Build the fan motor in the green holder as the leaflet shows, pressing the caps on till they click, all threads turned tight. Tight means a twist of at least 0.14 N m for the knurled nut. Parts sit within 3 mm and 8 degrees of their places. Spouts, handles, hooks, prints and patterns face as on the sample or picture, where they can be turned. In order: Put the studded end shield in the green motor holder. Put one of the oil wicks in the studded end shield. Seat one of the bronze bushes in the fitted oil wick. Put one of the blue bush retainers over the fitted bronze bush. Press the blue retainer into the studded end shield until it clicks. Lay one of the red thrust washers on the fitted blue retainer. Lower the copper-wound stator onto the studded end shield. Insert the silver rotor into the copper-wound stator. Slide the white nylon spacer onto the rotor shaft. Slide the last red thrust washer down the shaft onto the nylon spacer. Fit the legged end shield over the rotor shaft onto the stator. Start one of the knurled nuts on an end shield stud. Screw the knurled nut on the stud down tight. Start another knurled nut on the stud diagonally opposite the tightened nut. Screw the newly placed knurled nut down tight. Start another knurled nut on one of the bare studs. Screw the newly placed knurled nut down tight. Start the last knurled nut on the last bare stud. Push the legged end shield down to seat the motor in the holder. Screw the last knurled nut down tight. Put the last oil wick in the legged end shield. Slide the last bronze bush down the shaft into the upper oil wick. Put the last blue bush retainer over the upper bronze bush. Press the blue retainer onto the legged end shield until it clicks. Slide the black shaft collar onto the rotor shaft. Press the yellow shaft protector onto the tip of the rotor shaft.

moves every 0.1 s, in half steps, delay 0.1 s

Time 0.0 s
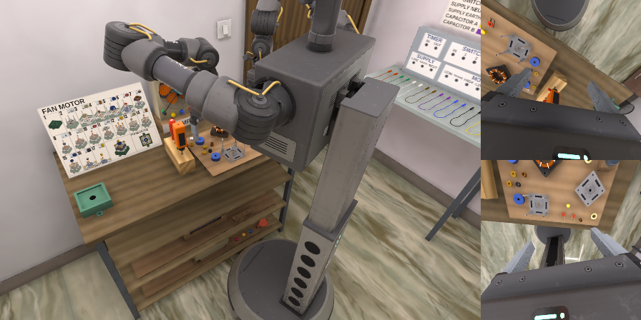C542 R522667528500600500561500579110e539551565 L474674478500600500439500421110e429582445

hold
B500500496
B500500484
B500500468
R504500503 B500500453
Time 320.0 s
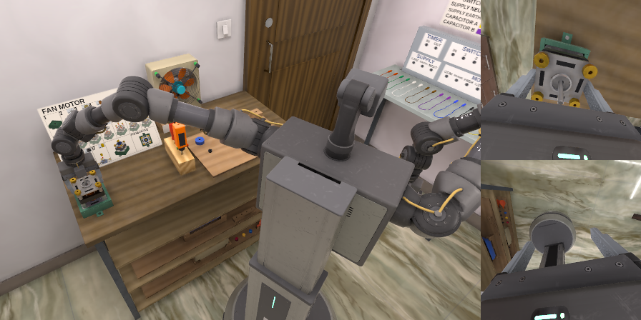C542 R645718435500600500581500442110e683602420 L363716445500600500583500556090e428618441

hold
hold
hold
L502496499
L503488501
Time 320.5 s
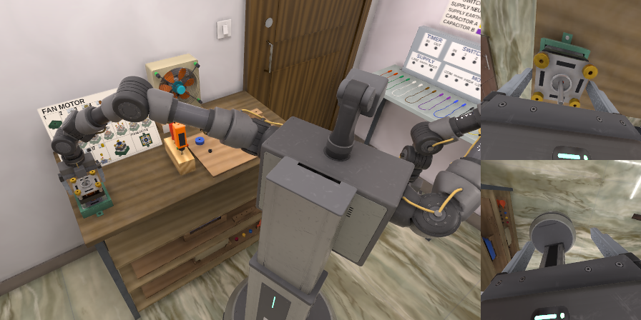C542 R645718435500600500581500442110e683602420 L363716445500600500583500556106e428618441

L503476501
L501462502
L498454505
L495460513
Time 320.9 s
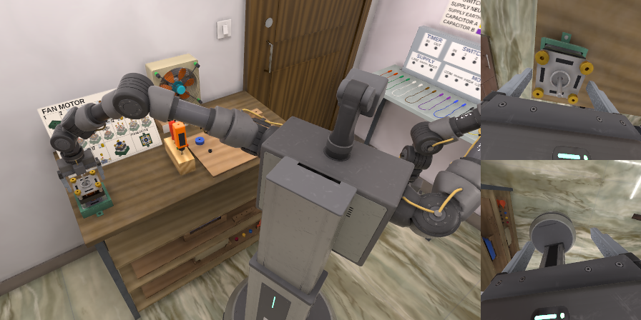C542 R645718435500600500581500442110e683602420 L364711445500600500583500556106e429615441

L493472528
L491482540
L495488545500500500460
L510494539500500500460
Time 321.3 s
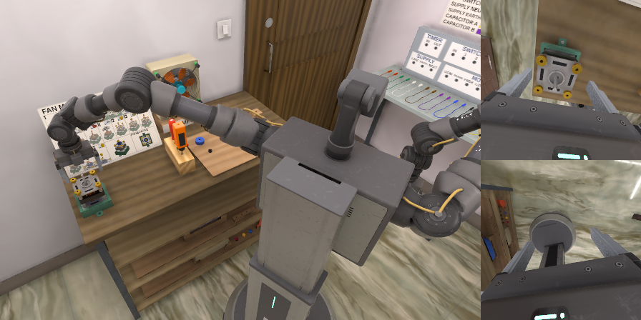C542 R645718435500600500581500442110e683602420 L362704451500600500583500556106e430613446

L520498528500500500460
L519498517501500502460
L514498511500500500460
L506500504500500500467
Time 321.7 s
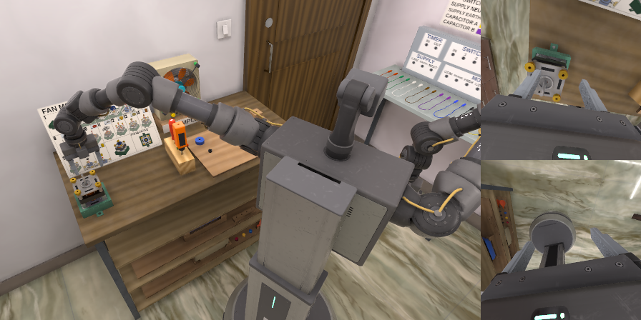C542 R645718435500600500581500442110e683602420 L365704457500600500583500556062e431610447

hold
L500500500
hold
hold
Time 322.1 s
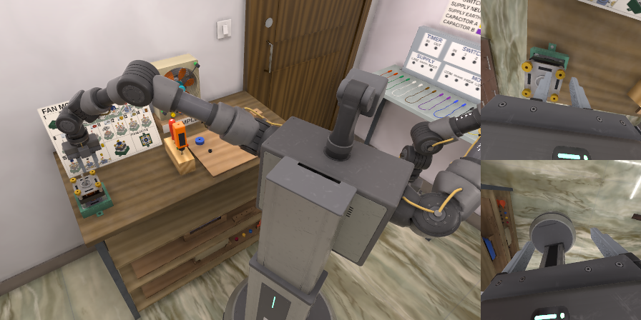C542 R645718435500600500581500442110e683602420 L366704457500600500583500556036e431609447

hold
hold
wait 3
L499500498
hold
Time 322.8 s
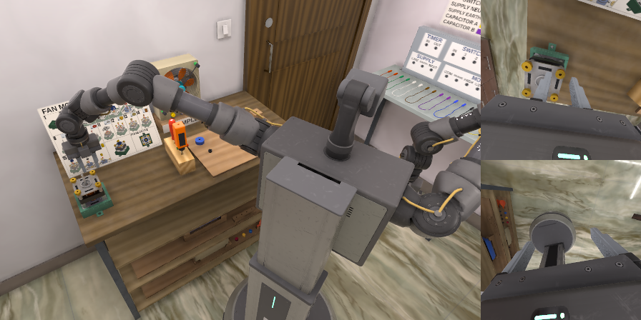C542 R645718435500600500581500442110e683602420 L366704457500600500583500556036e431609447

hold
hold
L500508500500500500503
L498518501
L497524499
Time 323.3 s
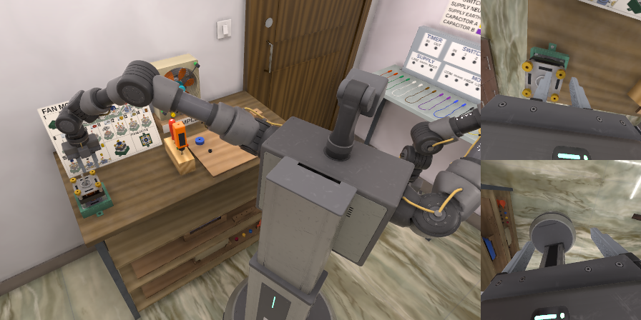C542 R645718435500600500581500442110e683602420 L366705457500600500583500556036e431611447

L497524499
L500520500
L500514500
hold
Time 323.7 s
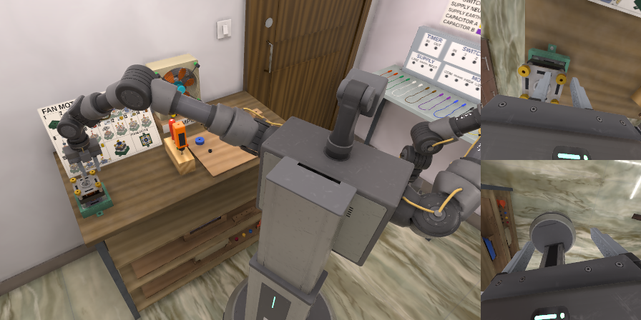C542 R645718435500600500581500442110e683602420 L365710457500600500583500556039e430613447

L500502500
L500500500500500500471
hold
hold
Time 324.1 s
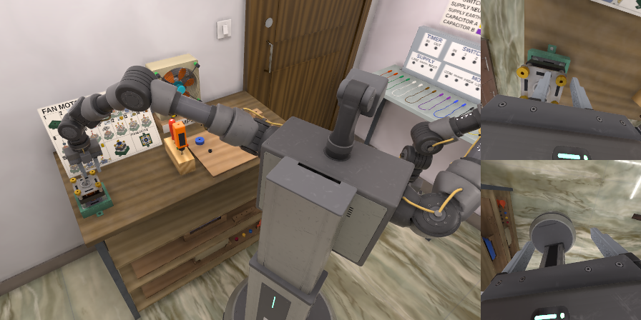C542 R645718435500600500581500442110e683602420 L365710457500600500583500556039e429614447

hold
hold
hold
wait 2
L502500499500538500500
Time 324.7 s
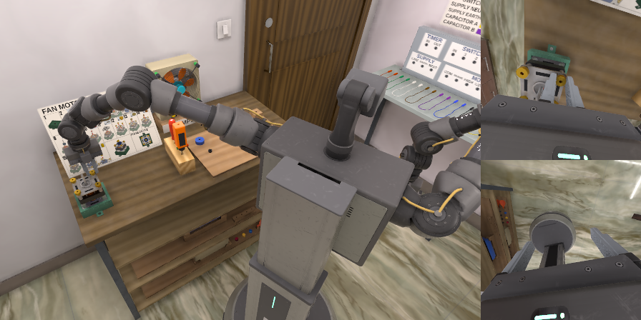C542 R645718435500600500581500442110e683602420 L365710457500600500583500556019e429614447

L502500499500576500500
L502500499500594500500
L502500499500596500500
L502500499498596501500
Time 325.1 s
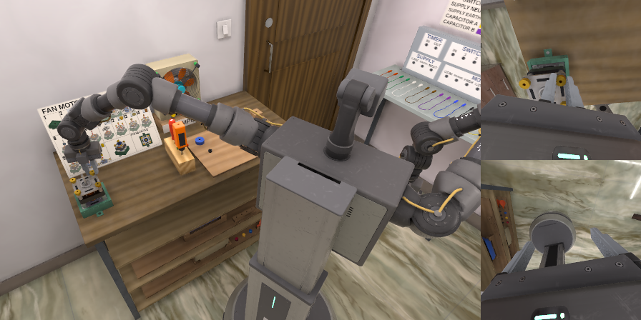C542 R645718435500600500581500442110e683602420 L365710457500600500598500517019e430613449

L502500499498596501500e501498511
L501500497500594500500
L501500497500588500510e499500498
L501500497500558500500
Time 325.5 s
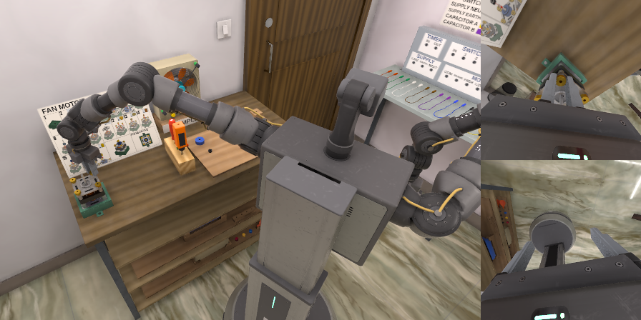C542 R645718435500600500581500442110e683602420 L365710457500600500587500450019e430613452

hold
hold
L501500502500492500500
L501500502500454500500
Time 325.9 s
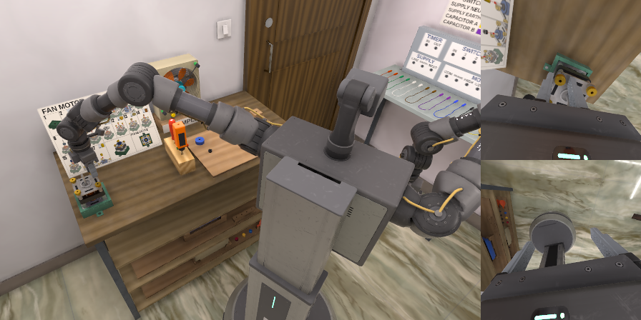C542 R645718435500600500581500442110e683602420 L366711457500600500571500430029e430612452

L500498500500412500500
L499498498500388500500
L499500498500384500500
L500500500500384500500
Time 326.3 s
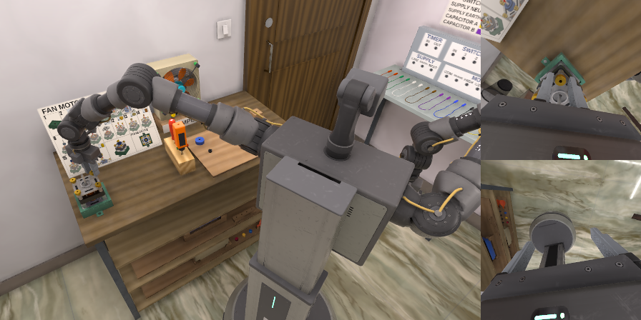C542 R645718435500600500581500442110e683602420 L365710457500600500597500475029e430613449

L500500500500386500500
L500498500500386500500e492518475
L500500500500384500500
L502500499500384500500
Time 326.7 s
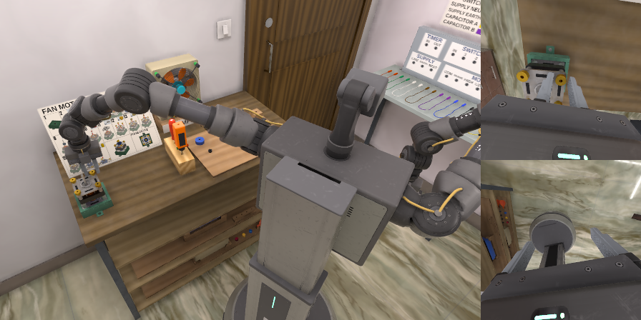C542 R645718435500600500581500442110e683602420 L365710457500600500584500554029e429615444

L499500498500384500500
L500500500500386500500
L500500500499386498500
L500500500499386498500
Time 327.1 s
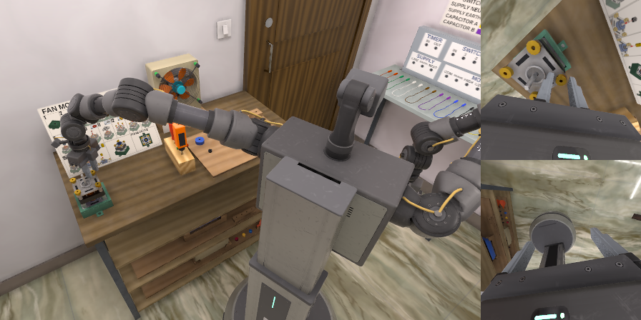C542 R645718435500600500581500442110e683602420 L365710457499600500516500599029e427620440

L500500500500386500500
L500500500500386500500
L501500497500384500500
L502500499500386500500
